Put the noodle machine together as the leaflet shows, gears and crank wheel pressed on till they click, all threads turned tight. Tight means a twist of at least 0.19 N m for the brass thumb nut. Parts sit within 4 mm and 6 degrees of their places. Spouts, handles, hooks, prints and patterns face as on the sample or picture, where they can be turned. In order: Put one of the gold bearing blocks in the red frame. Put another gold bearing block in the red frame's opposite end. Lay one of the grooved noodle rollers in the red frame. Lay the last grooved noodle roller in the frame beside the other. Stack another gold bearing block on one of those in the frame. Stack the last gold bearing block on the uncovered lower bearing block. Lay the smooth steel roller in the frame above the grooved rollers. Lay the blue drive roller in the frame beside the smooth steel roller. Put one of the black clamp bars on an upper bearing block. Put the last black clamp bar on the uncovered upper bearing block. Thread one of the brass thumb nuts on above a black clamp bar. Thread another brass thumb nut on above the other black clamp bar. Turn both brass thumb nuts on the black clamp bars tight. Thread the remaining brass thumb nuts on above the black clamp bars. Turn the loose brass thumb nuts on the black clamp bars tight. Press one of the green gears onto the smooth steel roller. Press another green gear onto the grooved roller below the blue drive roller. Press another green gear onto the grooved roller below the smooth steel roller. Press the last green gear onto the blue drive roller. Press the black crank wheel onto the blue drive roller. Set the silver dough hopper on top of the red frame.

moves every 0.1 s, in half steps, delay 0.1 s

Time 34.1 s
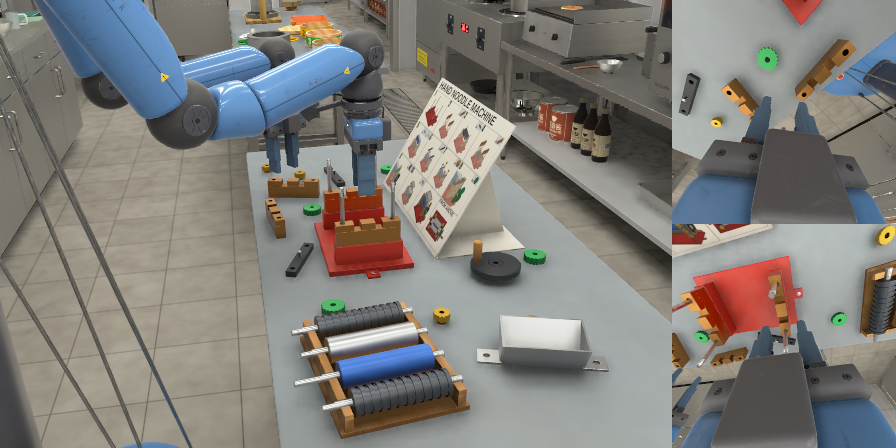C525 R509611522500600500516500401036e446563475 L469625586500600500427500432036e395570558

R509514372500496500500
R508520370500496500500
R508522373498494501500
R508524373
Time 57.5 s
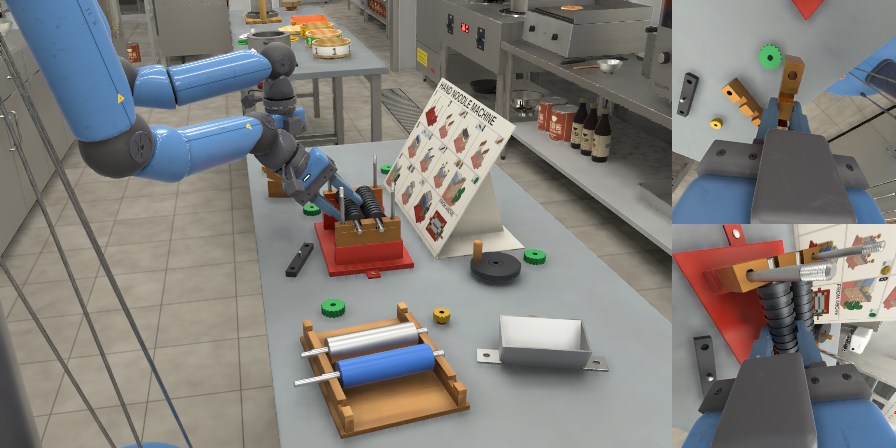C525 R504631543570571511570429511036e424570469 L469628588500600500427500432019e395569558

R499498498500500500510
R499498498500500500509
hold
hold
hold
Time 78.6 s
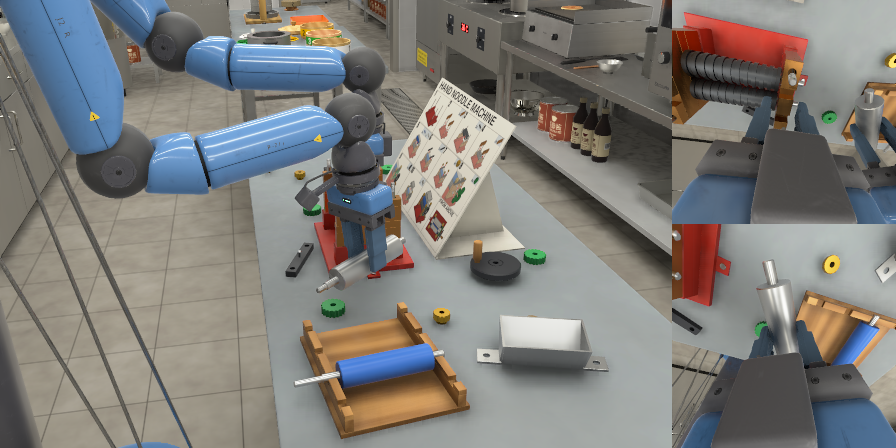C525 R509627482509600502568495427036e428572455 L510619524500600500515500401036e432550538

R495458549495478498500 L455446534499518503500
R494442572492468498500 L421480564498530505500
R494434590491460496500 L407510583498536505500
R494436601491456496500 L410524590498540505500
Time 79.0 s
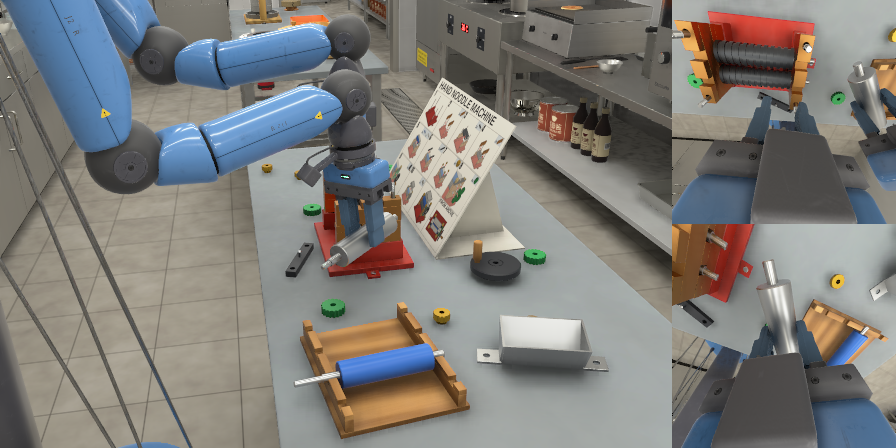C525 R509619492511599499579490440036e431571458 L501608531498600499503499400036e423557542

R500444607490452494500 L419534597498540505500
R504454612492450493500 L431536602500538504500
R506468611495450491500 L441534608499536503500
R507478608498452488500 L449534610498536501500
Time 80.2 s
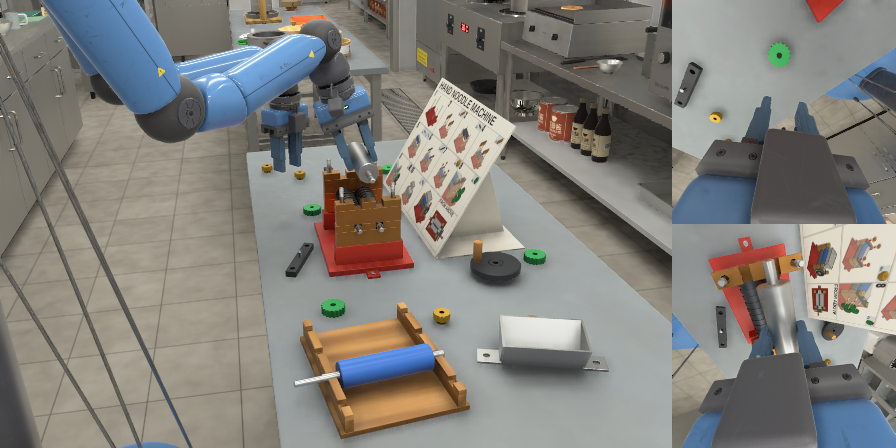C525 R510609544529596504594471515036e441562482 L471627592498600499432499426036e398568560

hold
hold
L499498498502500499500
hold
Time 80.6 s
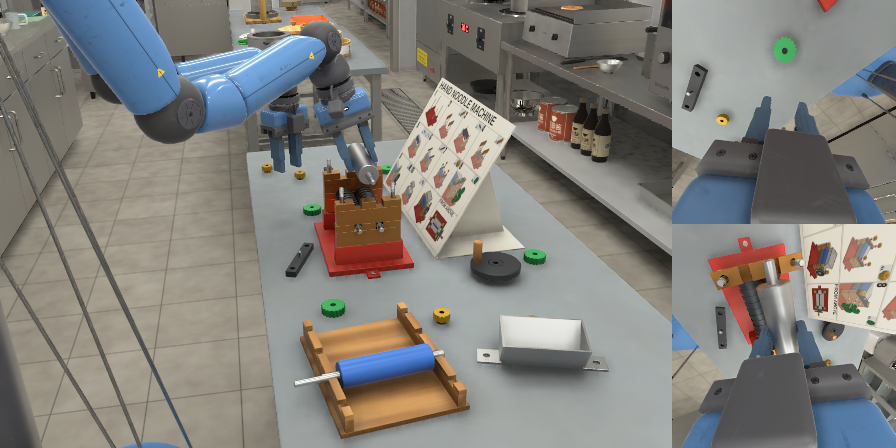C525 R510609544529596504594470515036e440563481 L471628595500600500429500430036e398568561

hold
hold
hold
R505504502
R513512502
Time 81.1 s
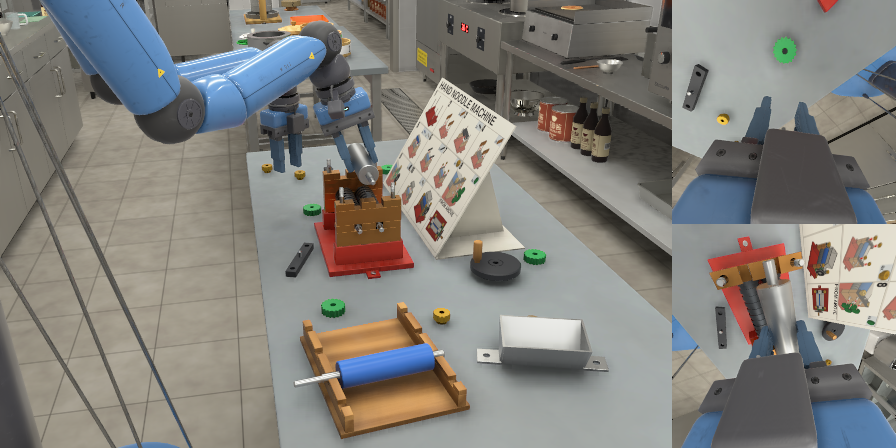C525 R510609544529596504594471515036e440563481 L471628595500600500429500430036e398568561

R517516502
R514518501
R507518501
R502514499
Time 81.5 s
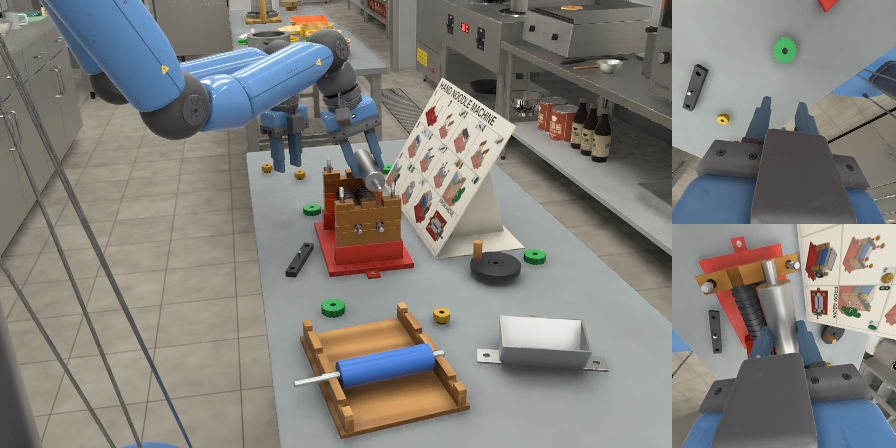C525 R513613544529596504594471515036e442561482 L471628595500600500429500430036e398568561

R499510498
R497508499
hold
hold
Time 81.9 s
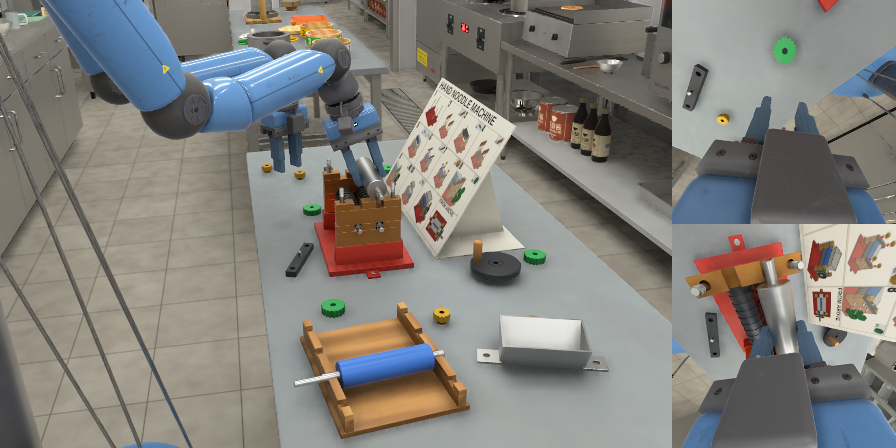C525 R513617544529596504594471515036e442561482 L471628595500600500429500430036e398568561

hold
R499502498
R499508498
R497512499
R498512501
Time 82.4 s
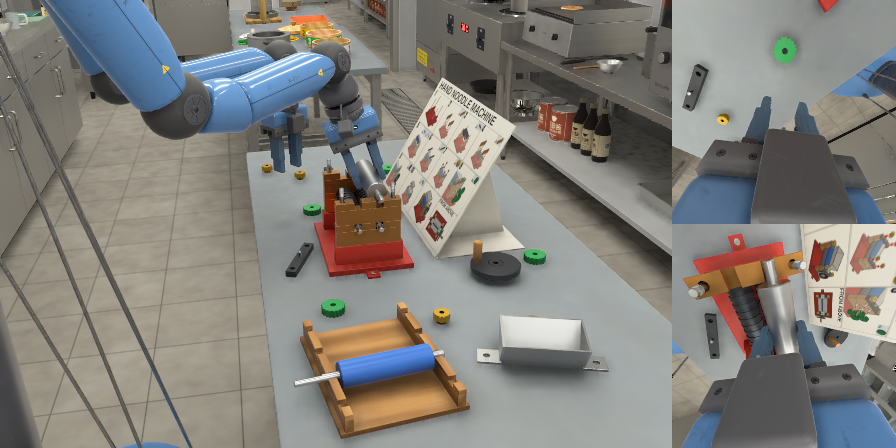C525 R513618544529596504594471515036e442561482 L471628595500600500429500430036e398568561

R498510501
R500508500
hold
R499498498
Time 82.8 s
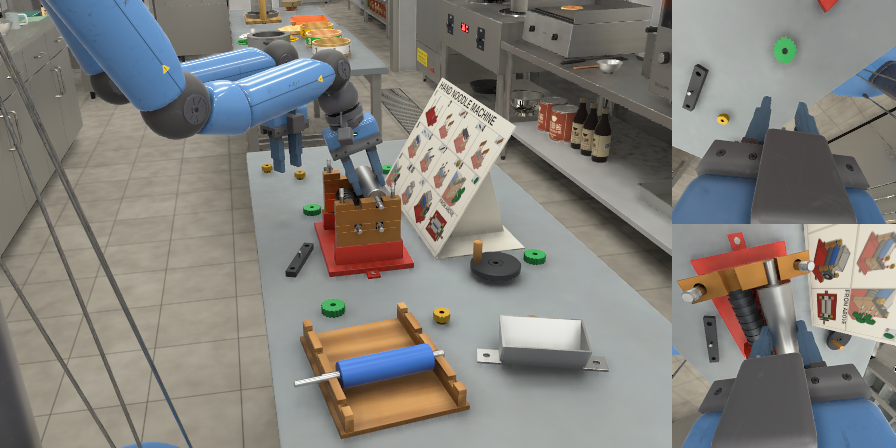C525 R513621545529596504594471515036e443561483 L471628595500600500429500430036e398568561

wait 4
R500500500500500500510
R499500498500500500509
hold
L500500500
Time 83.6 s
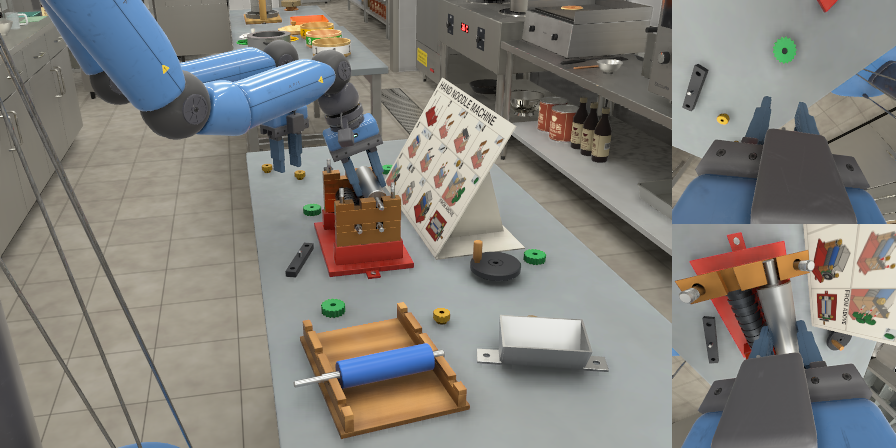C525 R513621544529596505594470515036e443561482 L470628595500600500429500430036e398568561

hold
R498500501
hold
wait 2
R497484499
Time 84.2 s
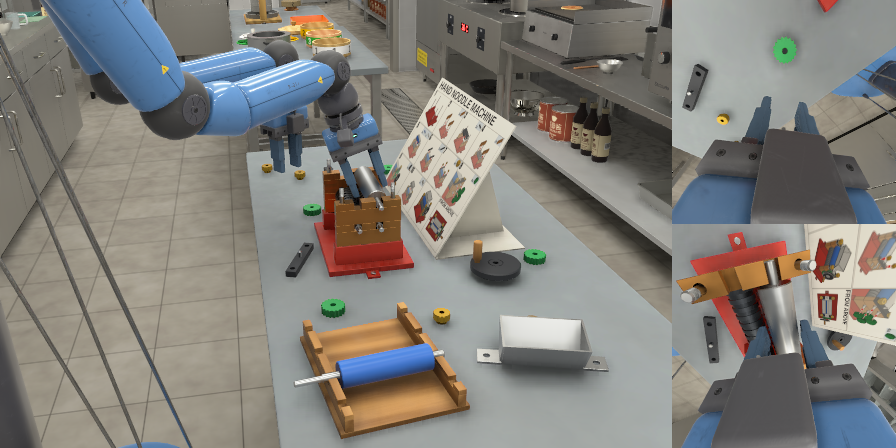C525 R513621544529596505594470515045e442562482 L471628595500600500429500430036e398568561

R491466496500500500507
R482442487501504502500
R476426472506512506500
R480438438510530515500
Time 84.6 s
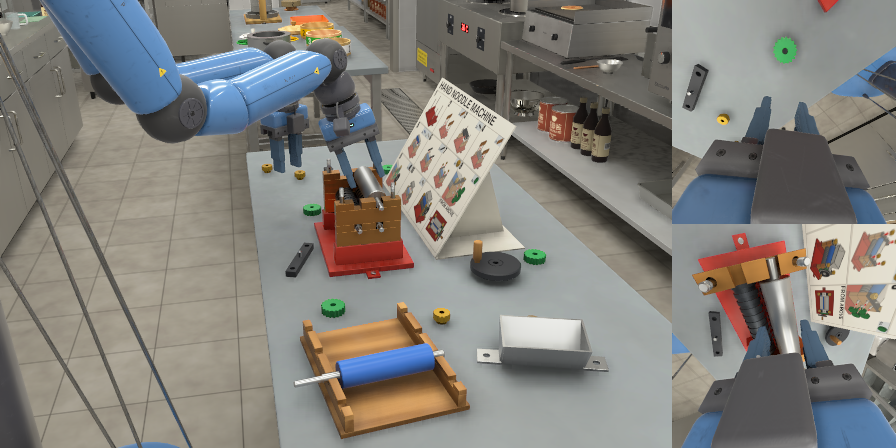C525 R511614543529596505595471514052e441563481 L471628595500600500429500430036e398568561

R489466401515546524500
R498492385515556528500
R504512382514558529500
R506524383509558529500
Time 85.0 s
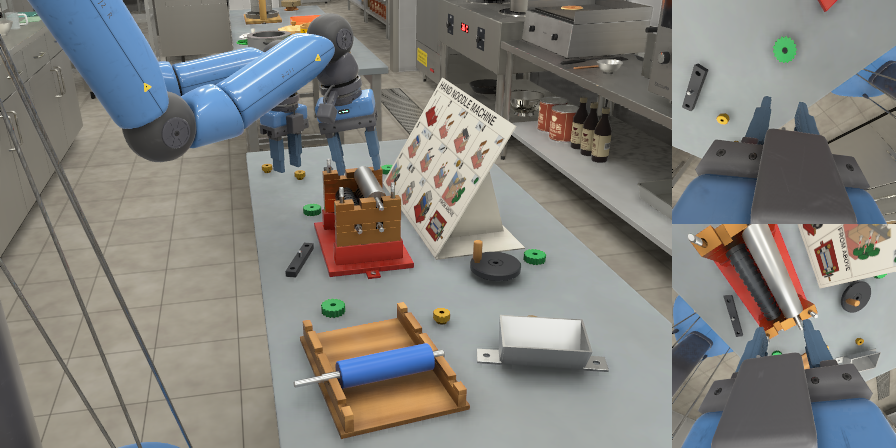C525 R508605525516598508597486481052e439567471 L470628595500600500429500430036e398568561

R507530384506556528500
R508534386504554523500
R510536385500550521500
R509538383497544515500
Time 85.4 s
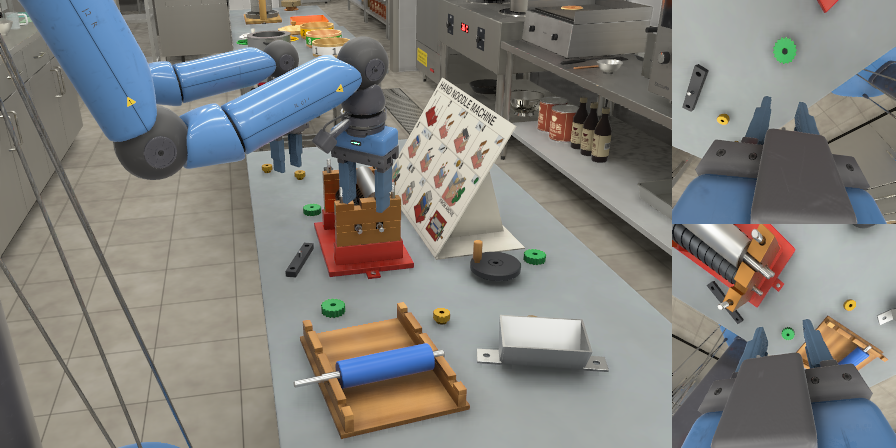C525 R510612499500599511581507442052e438569461 L471628595500600500429500430036e398568561

R509536383494540510500
R508532382493536504500
R507528380491534500500
R506524383489534497500
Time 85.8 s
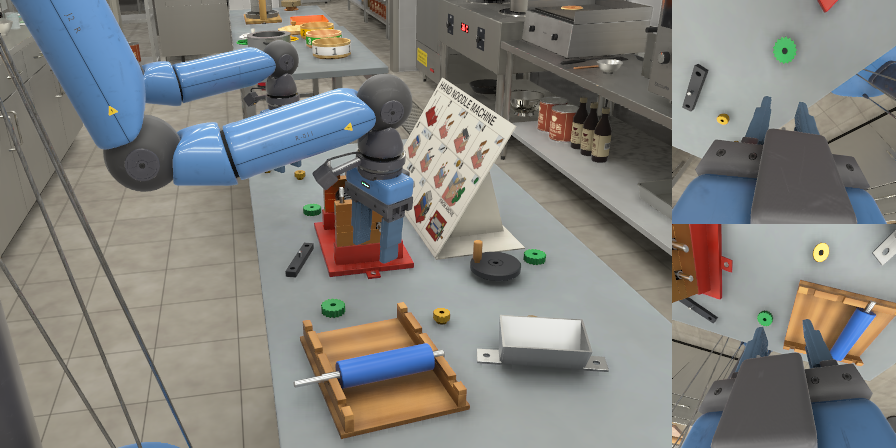C525 R512620473494599510558511420052e437570454 L471628595500600500429500430036e398568561

R505520388489530497500
R502518401489526497500
R504518416491522496500
R503520435493516495500
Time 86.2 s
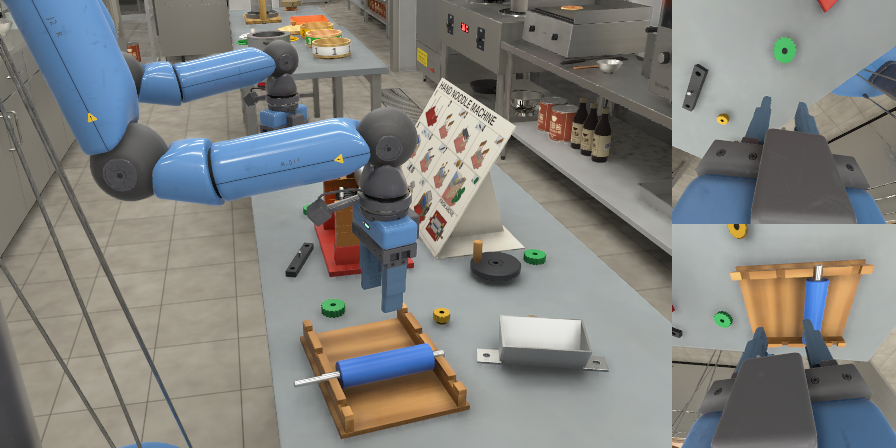C525 R513625449497600504538505408052e435571449 L470628595500600500429500430036e398568561

R502520453495512496500
R501518472496508497500
R501514486
hold
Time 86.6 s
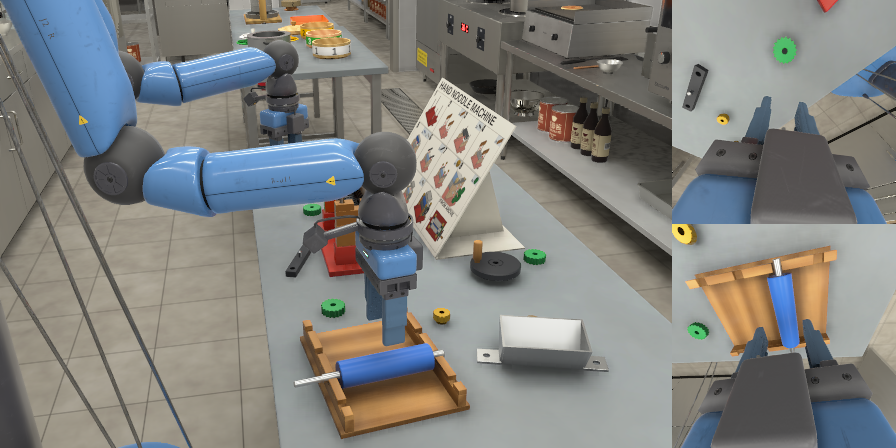C525 R513629438500600501528501404052e434571447 L471628595500600500429500430036e398568561

hold
R500498500
hold
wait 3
R500510500
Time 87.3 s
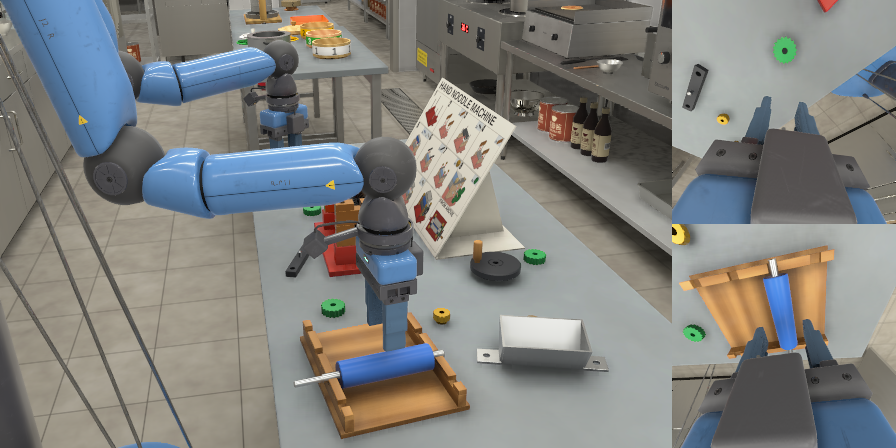C525 R513630437500600500528500404052e434571447 L471628595500600500429500430036e398568561

R498522501
R498532501500502500500
R498538501
R500538500
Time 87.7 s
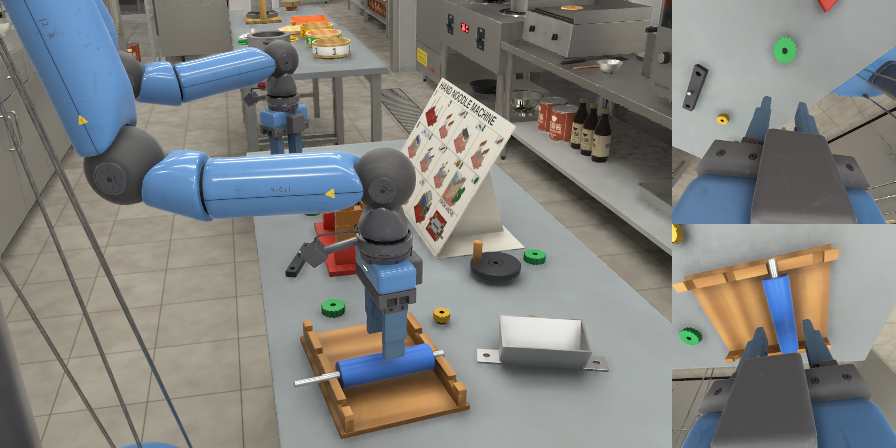C525 R513634437500600500528500404052e434571447 L471628595500600500429500430036e398568561

R500536500
R500528500
R500522500
R500512500
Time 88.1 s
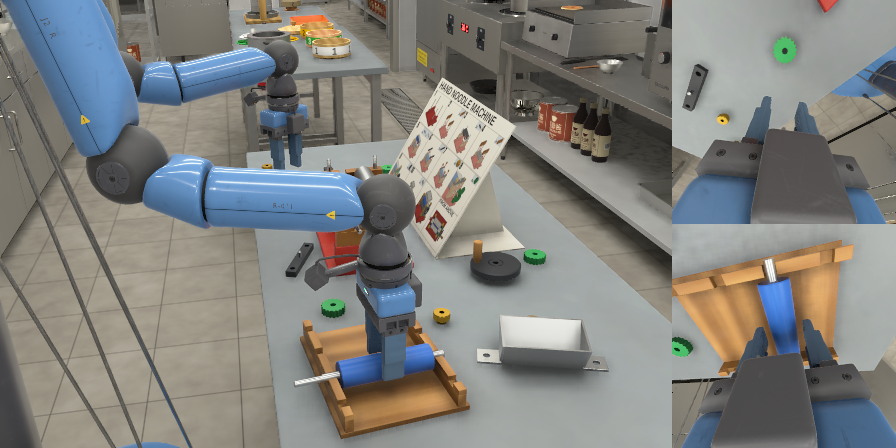C525 R513642437500600500527500404052e435570447 L471628595500600500429500430036e398568561

hold
hold
R498498501500500500460
R498498501500500500460
R500500500500500500460
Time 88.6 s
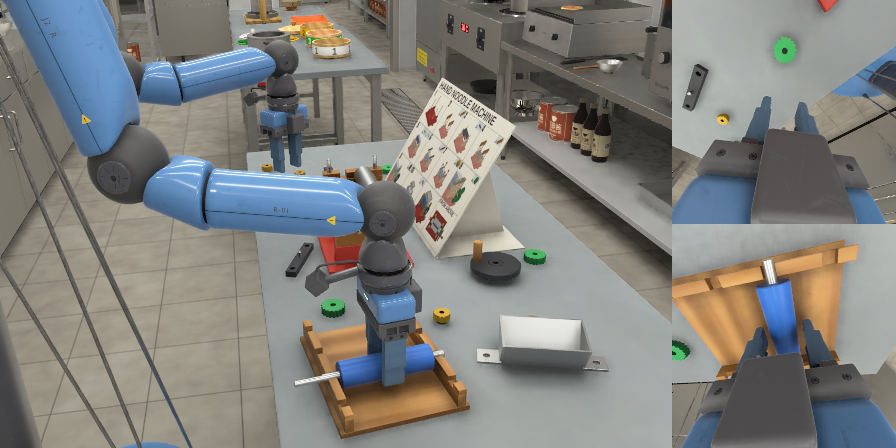C525 R513644438500600500527500404052e435570447 L471628595500600500429500430036e398568561

hold
hold
R500498500500500500460
R500498500500500500490
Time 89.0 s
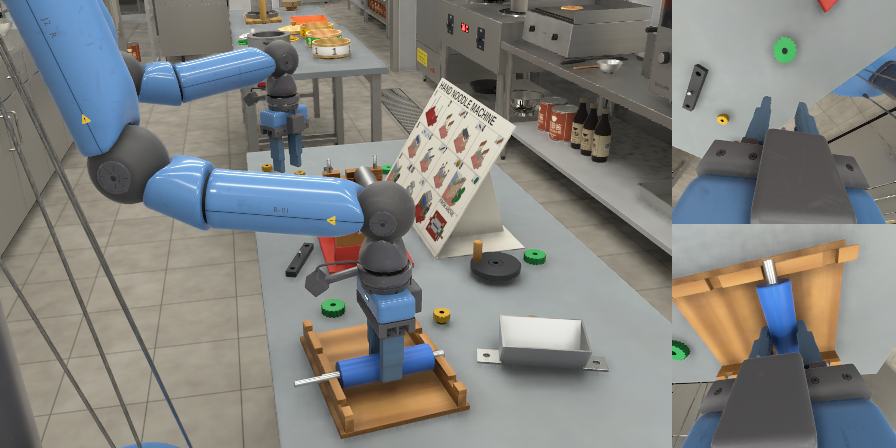C525 R513644438500600500527500404036e435570447 L471628595500600500429500430036e398568561

R500498500500500500490
R500498500500500500490
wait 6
R500484500
R499466503500498500500
R498440517500490496500
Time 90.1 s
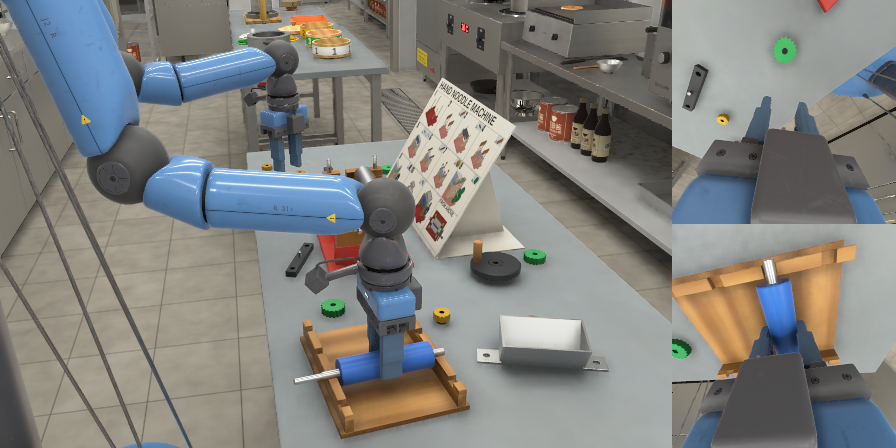C525 R513642438500600500528500404036e435570447 L471628595500600500429500430036e398568561

R495418537501478490500
R492418568500464484500
R490430594500452479500
R492442607498446476500
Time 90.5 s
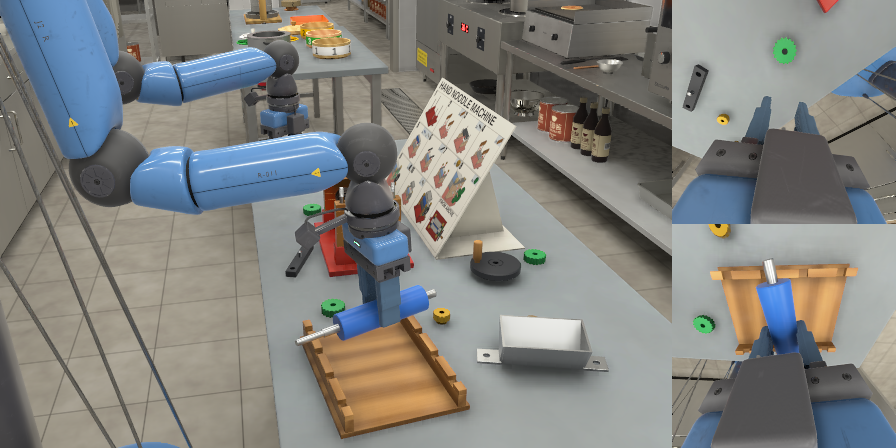C525 R512626449509600501547497412036e428572449 L471628595500600500429500430036e398568561

R497450611497446474500
R499460615495450473500
R501466618493452474500
R502470620492456473500
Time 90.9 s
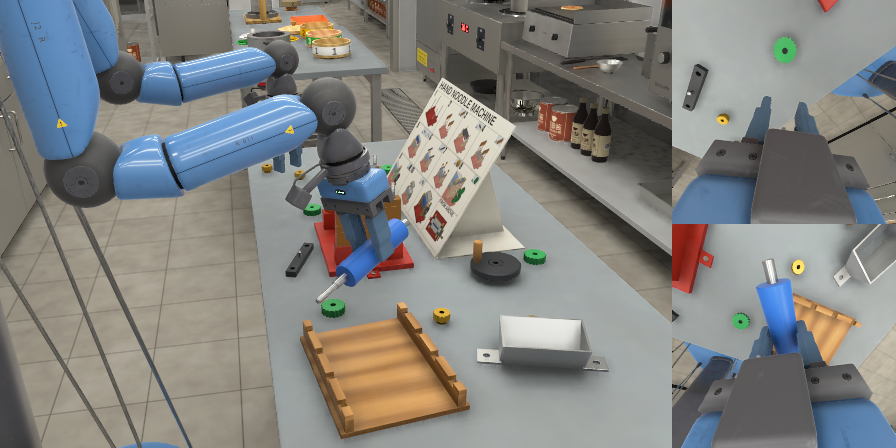C525 R511616473527596504575482437036e419573451 L471628595500600500429500430036e398568561

R502474620490458474500
R500474621487460473500
R498474622487462473500
R496472621485464472500
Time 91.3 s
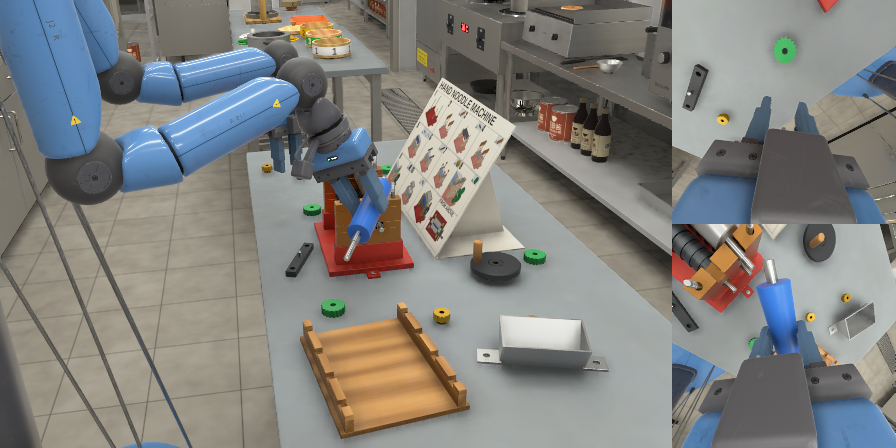C525 R511611500544589507585461465036e419573453 L471628595500600500429500430036e398568561

R495470619485466472500
R490470615483468473500
R489472609483470473500
R487482596485476476500
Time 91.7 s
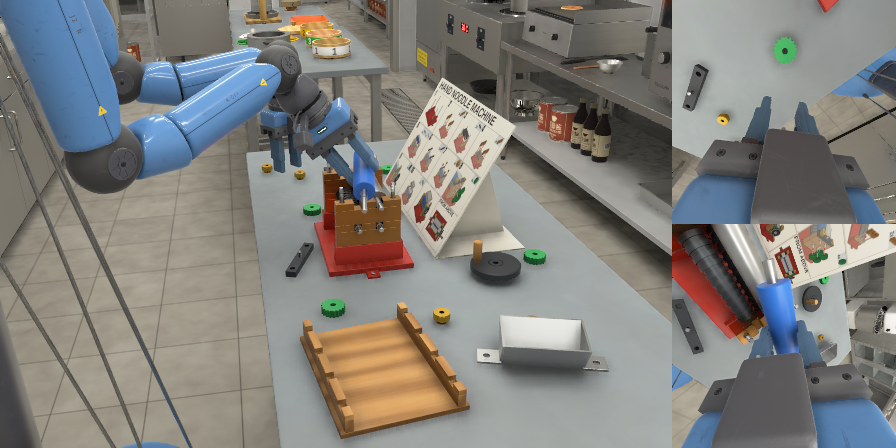C525 R510605526560580509580441493036e422572460 L471628595500600500429500430036e398568561

R487494580487480480500
R491510558490486485500
R492520536494490489500
R496520518497494495500
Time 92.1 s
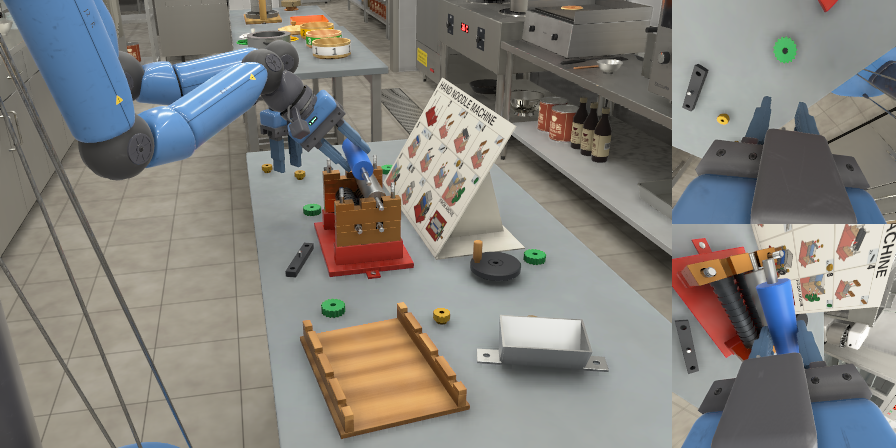C525 R508606542569572510571430509036e425570468 L471628595500600500429500430036e398568561

R497514506
R498506501
hold
hold
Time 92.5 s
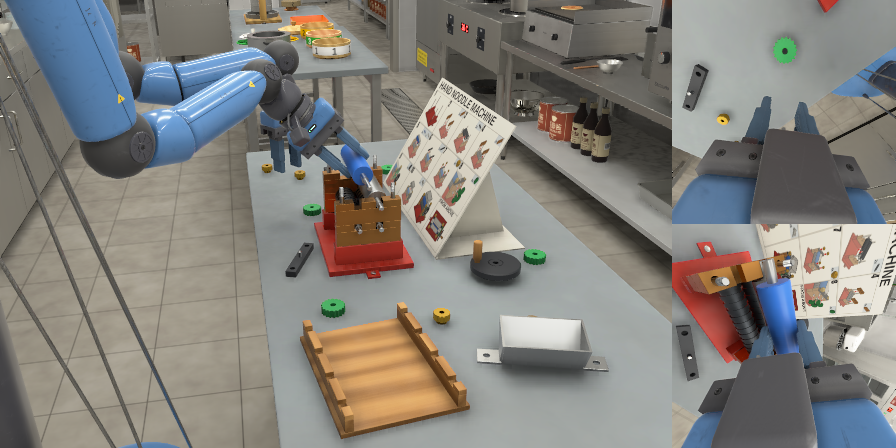C525 R508609543570571511570430511036e425570469 L471628595500600500429500430036e398568561

hold
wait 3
R490504499
R483512498
R483518498
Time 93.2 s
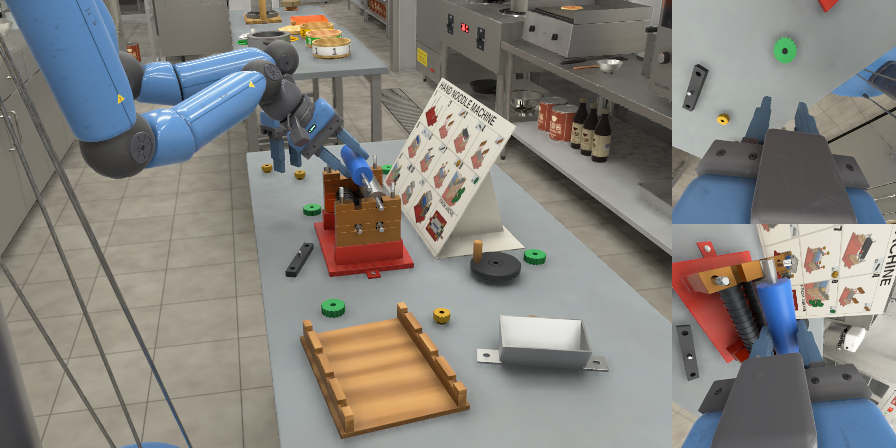C525 R507609543569571511570430511036e424570468 L471628595500600500429500430036e398568561

R486520499
R490518499
R496514500
R498512501
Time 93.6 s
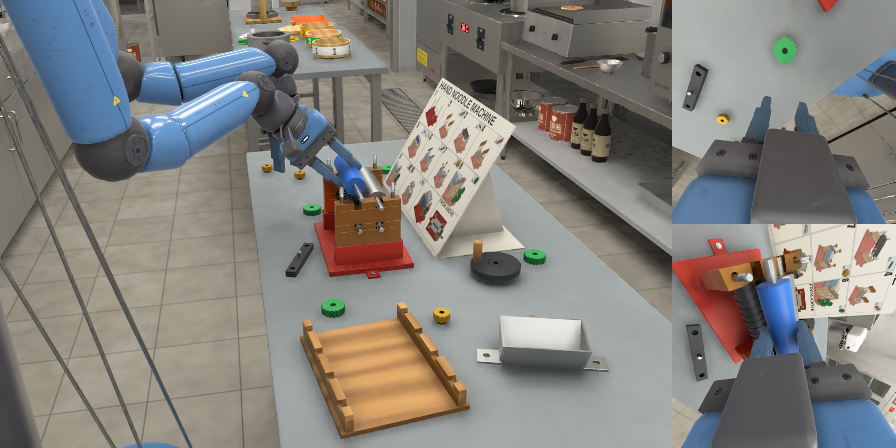C525 R504614543570571511570430511036e423571467 L471628595500600500429500430036e398568561

R499510498
R499504498
hold
hold
